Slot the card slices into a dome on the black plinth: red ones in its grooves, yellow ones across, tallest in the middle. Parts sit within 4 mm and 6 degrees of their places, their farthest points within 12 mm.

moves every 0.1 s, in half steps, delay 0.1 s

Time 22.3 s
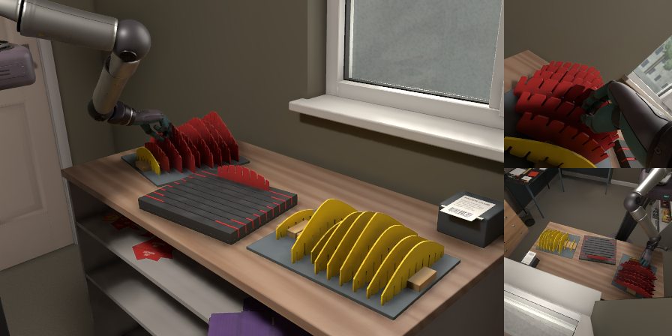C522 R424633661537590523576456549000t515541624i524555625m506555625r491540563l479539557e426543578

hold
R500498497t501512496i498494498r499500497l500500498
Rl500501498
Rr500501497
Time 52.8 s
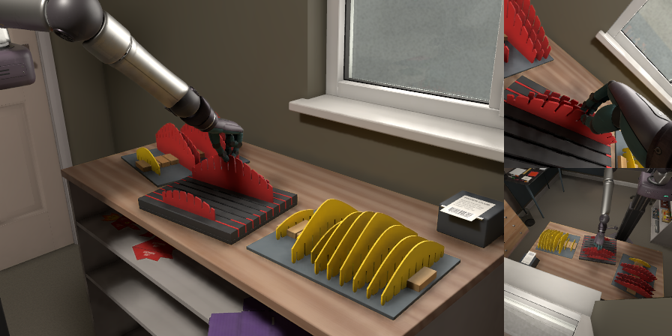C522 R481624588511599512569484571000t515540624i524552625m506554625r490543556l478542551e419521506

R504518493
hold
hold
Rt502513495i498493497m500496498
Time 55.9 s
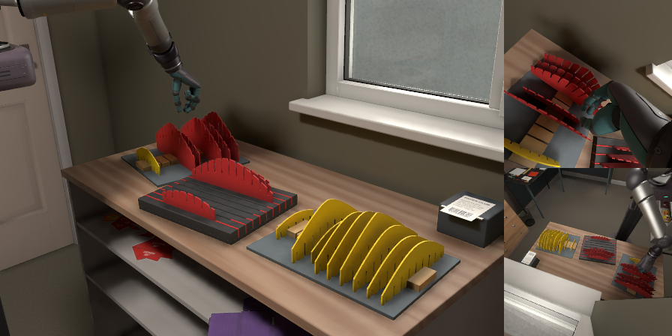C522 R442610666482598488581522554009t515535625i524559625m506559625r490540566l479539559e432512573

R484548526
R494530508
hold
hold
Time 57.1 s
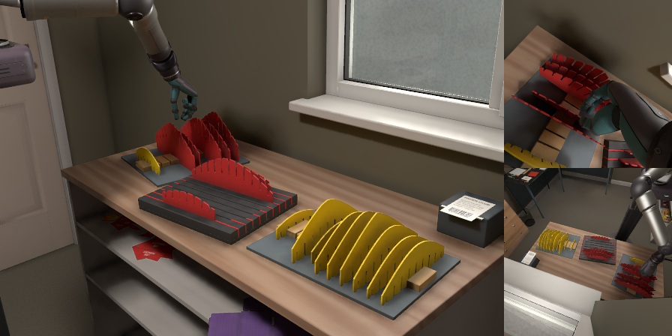C522 R439618671480597487582524553009t515535625i524559625m506559625r490540566l479539559e429519582

hold
hold
R497508497
R497518497
R494536497501500501500
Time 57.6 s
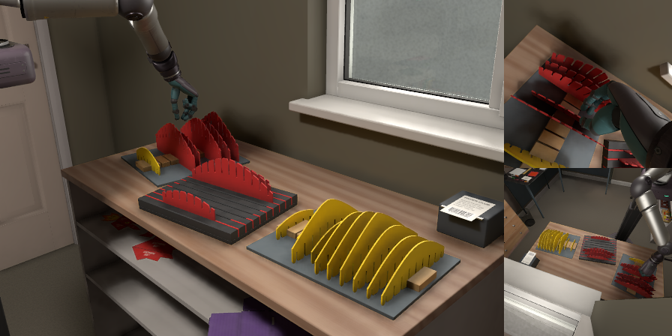C522 R439618671480597487582524553009t515535625i524559625m506559625r490540566l479539559e429519582

R496546498
R497552497
R499552499500500500500
R500544497
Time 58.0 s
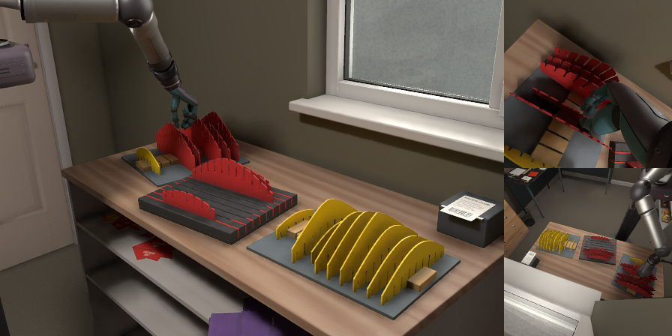C522 R438626671479597487581524553009t515535625i524559625m506559625r490540566l479539559e428523583

R499536499t500506500i500495500m500495500
R499522499
Rt500506500i500494500m500495500
Rt500502500m500495500
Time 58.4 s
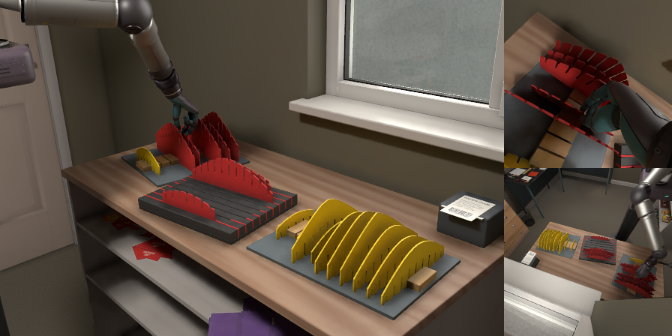C522 R439632671479597487581525553001t515538625i524555626m506555625r490540566l479539559e427527585

Rt501507498i499498499m500499499
Rt501514495i498496498m499497498r500500498l500500498
Rt502518493i498494497m499496497r500500497l501500497
Rm499494497
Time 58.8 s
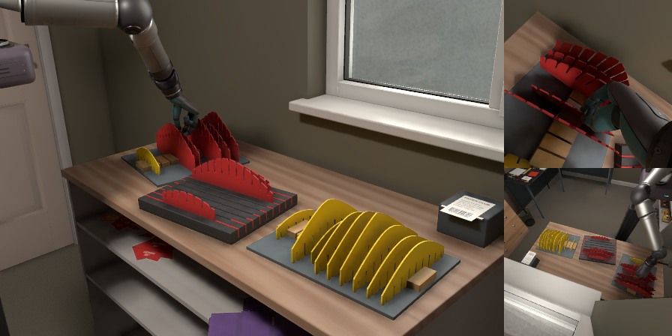C522 R439632671479597487581524553000t515540625i523554626m506554625r490540565l478539558e427527585

Rt502515494r500500497l501501497
R499492496r500500497
R500476497l500500498
R500460497501500499500t501514495r499500497l500500498e507482490
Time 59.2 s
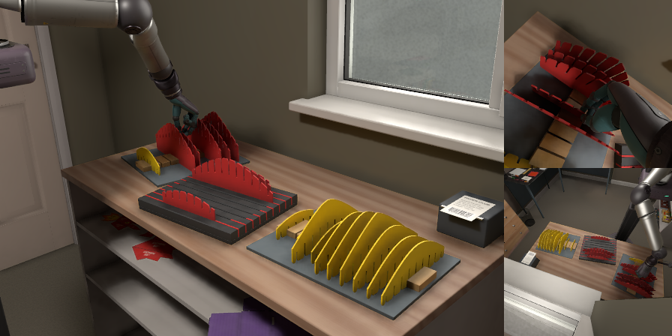C522 R438632671479597487581524553000t515541624i523554625m506554625r491540561l479540555e427527585

R499448499503500497500e509470486
R496436496507500490500r500501497l500501498e512462478
R496420496512500481500e512444475
R494414494516500474500e512442475
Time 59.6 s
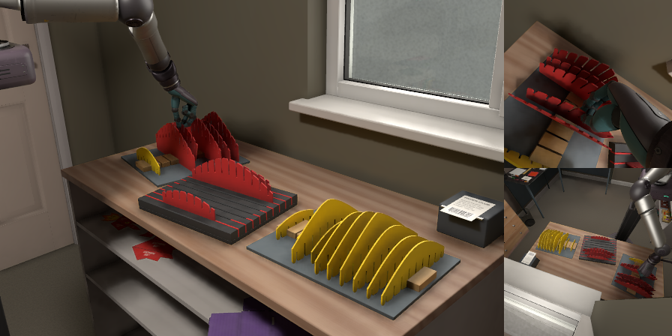C522 R439623671483598489582520553000t515541624i523554625m506554625r490541558l479541553e429523583

R493416496516500474500r499501499l500501499e508444479
R493422493513500479500e506452478
R497424491
R504422472503498494500r500502499l500500499
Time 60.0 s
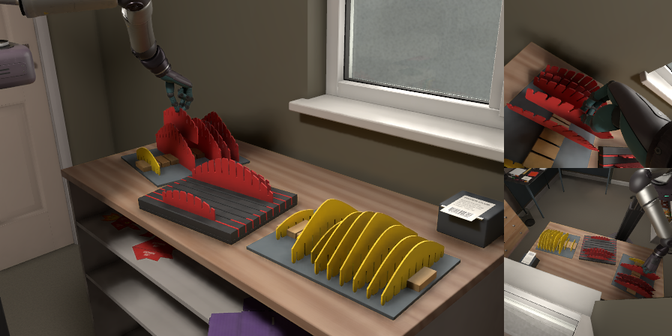C522 R438609670497600498584504554000t515541624i523554625m506554625r490542557l478542552e430513578

R511418445501496499500
R518426411501492499500e508434404
R521446383500490500500e506442381
R525470366500488500500e501456370
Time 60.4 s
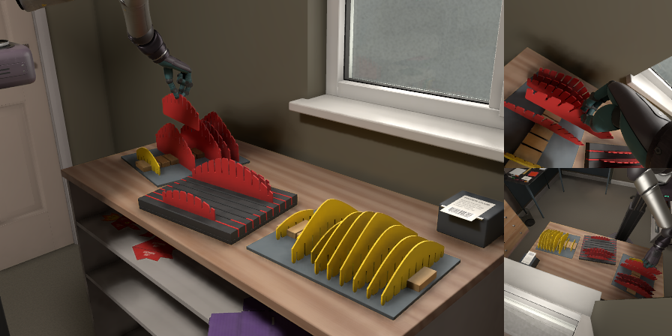C522 R440597661499600499583502556000t515541624i523554625m506554625r490543556l478542551e432502569

R526490359499490501500e494464368
R528504358499488501500e486474369
R528514358500488500500
R526516359500488500500
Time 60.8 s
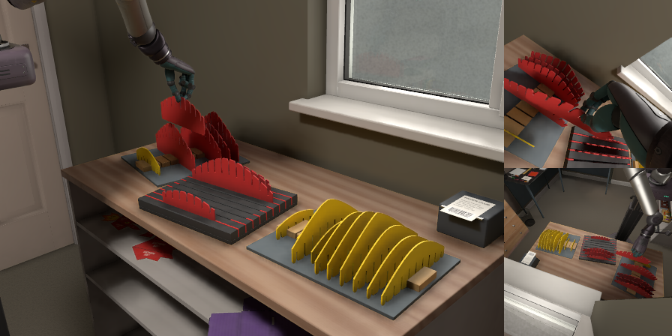C522 R445595638498600499579502562000t515541624i523554625m506554625r490543556l478542551e431496547

R525518358500490500500e465480382
R526518359500490500500e459478390
R526518359500488500500e453478395
R526518359499488501500e450472407
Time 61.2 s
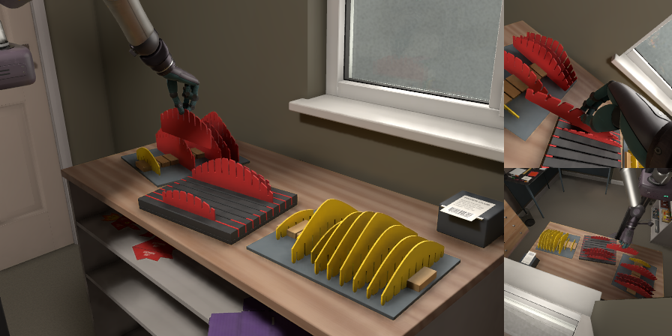C522 R450598614499600499575502567000t515541624i523554625m506554625r490543556l478542551e426492526

R526518359499488501500e448468419
R526520359500490500500e449468432
R526524359500490500500e455470446
R525532363500490500500
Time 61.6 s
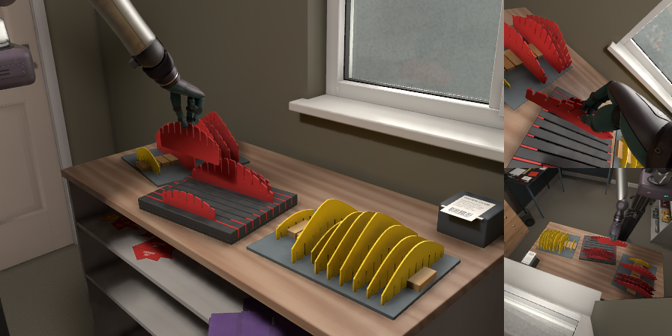C522 R455602590499600499570502572000t515541624i523554625m506554625r490543556l478542551e417488512

R525542366500488500500
R522560380500490500500
R517578399500492500500
R512584428500494500500
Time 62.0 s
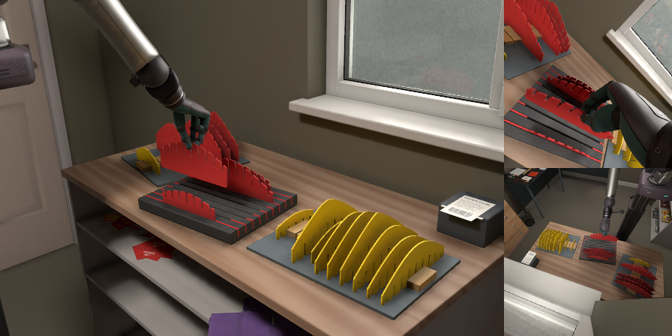C522 R459609568499600499565502576000t515541624i523554625m506554625r490543556l478542551e412486505

R505574459
R502550482
hold
R497508500
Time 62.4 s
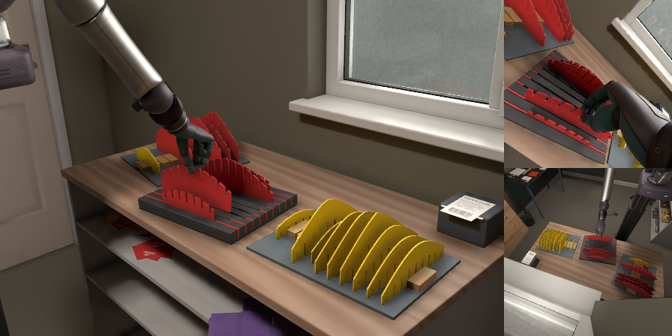C522 R461621561499600499563502577000t515541624i523554625m506554625r490543556l478542551e412497500

hold
hold
R499498501t500513495m500493496
hold
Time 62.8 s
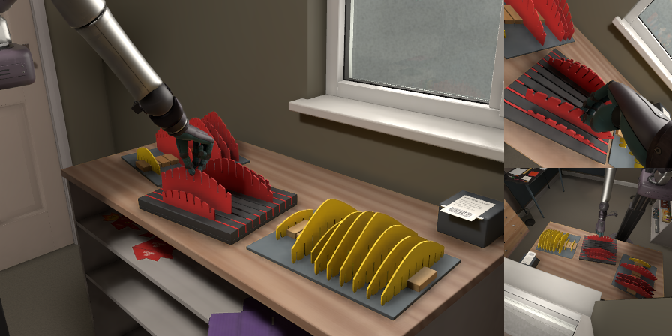C522 R461622561499600499564502577000t515541624i523554625m506554625r490543556l478542551e412498500

hold
R497498503
hold
hold
R497498503
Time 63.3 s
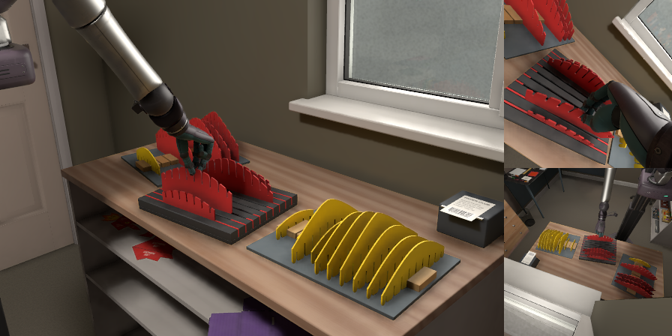C522 R461622561499600499564502577000t514541624i523554625m506555625r490543556l478542551e412498500

hold
hold
R497502500501502499500
R496506498503504497500
R494512497504506496500
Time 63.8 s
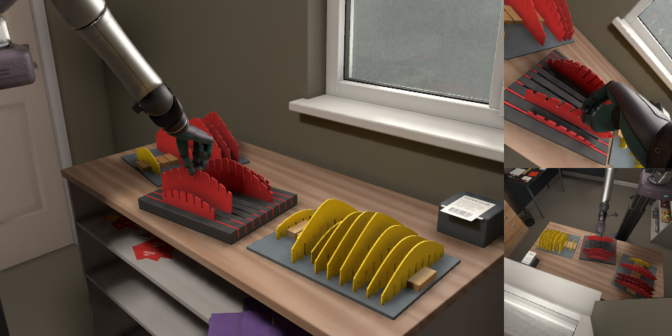C522 R461622562499600499564501577000t514541624i523554625m506555625r490543556l478542551e412498500

R494512497503506494500
R496510498
hold
hold
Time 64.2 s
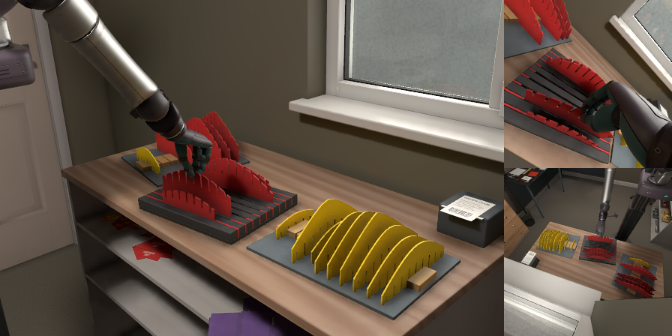C522 R460624561501600501566499575000t514541624i523554625m506555625r490543556l478542551e409504495

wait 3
R496500501
hold
R496500501
hold
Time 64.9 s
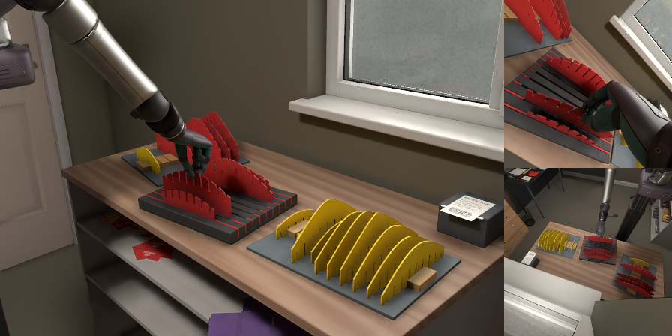C522 R460624561501600501566499575000t514541624i523554625m506555625r490543556l478542551e409505494

hold
R497502500501500501500
R499504499
R499512499
R497518500500502500500
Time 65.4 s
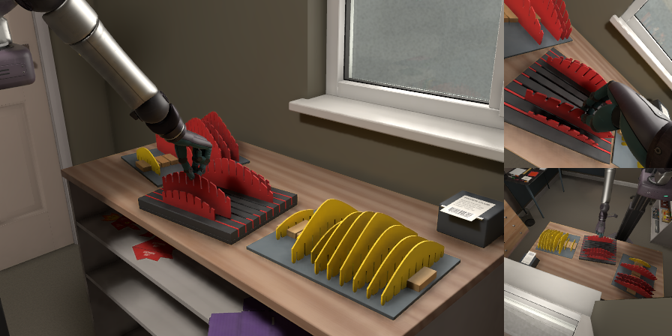C522 R460625561501600501566499575000t514541624i523554625m506555625r490543556l478542551e409505494

R491518505
R487514510
R487514510
R490518507
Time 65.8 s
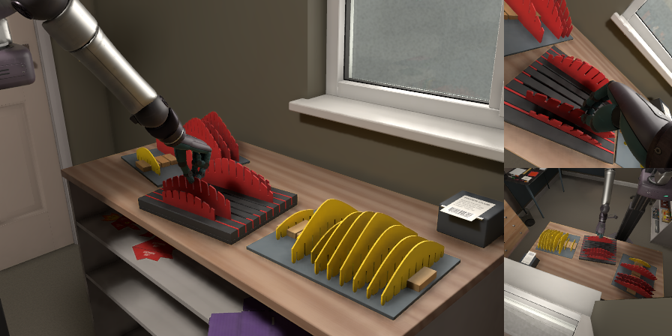C522 R459628562501600501567499574000t514541624i523554625m506554625r490543556l478542551e408509494

R500520500
R504522496t502512496i499493497
R503518497
hold
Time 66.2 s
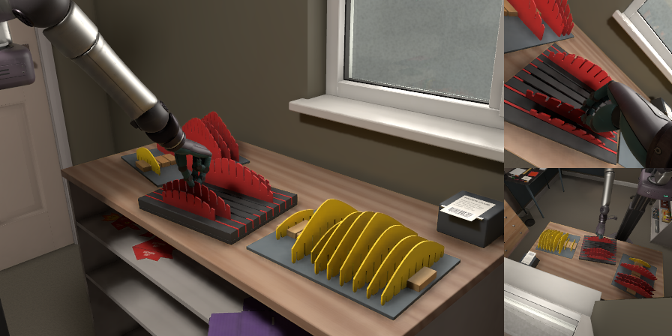C522 R460631561501600501567499574000t514541624i524553625m506554625r490543556l478542551e408512493

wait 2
Rt501506498i499497499m500496499
R497502500t499500500i499500500m500499500
R497500500t500498500i500502500m500502500
R497496500t500496500i500504500m500504500
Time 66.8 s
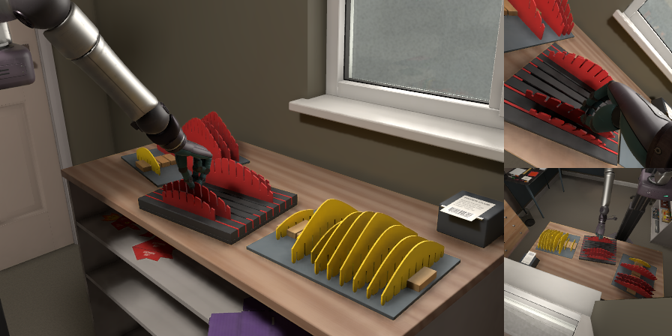C522 R460631561501600501567498574000t514539625i523554625m506555625r490543556l478542551e409512493

R500484500m500504500
R500466503t500497500
R498442516r500500503l500499501
R495426535501502499500t501498500i500501500r500498506l501498505
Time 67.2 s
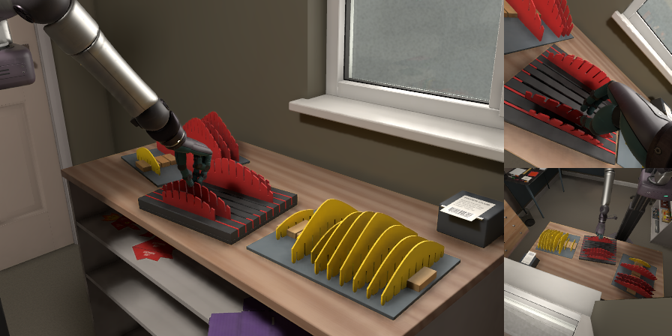C522 R460628562501600501567499574007t514536624i524558625m506559625r490543556l478542551e409510494

R492426571503504497500t501499500r500496505e504468510
R490438603504506496500r500498505e508508509
R488458627504508496500r500501503l500500504
R486472637504508493500r500501503l500500504
